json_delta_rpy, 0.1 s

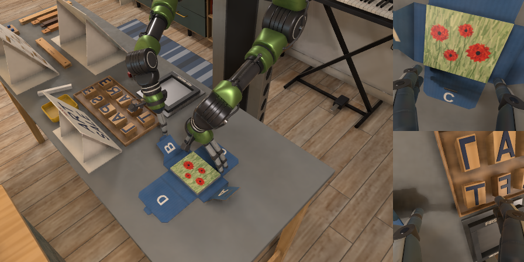R 386 -109 45, -10 -22 -97, -41 -88 24, 126, tips 0 -76 145, 12 74 147, -12 73 147. L 436 123 27, 3 16 -99, -14 -98 -16, 126, tips 0 75 145, 12 -74 147, -12 -74 147. Base. Camera 970 445 845, -56 -37 -74, -51 86 -3

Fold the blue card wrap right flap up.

{"right": {"position": {"x": 4.4, "y": 14.7, "z": 1.2}, "rotation": {"roll": 0.0, "pitch": 0.1, "yaw": 0.0}}}
